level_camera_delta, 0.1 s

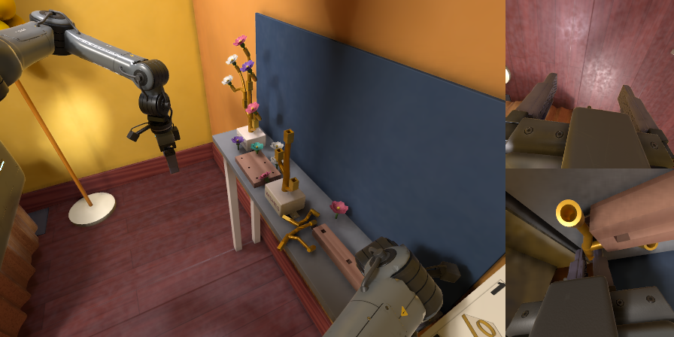R 323 593 235, 55 83 -7, -9 14 99, 14. L -290 547 714, 0 100 0, 43 0 -90, 94. Base. Camera 616, -2 64 77, 100 3 0

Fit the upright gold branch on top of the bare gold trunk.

R500500500500500500486 L500500500
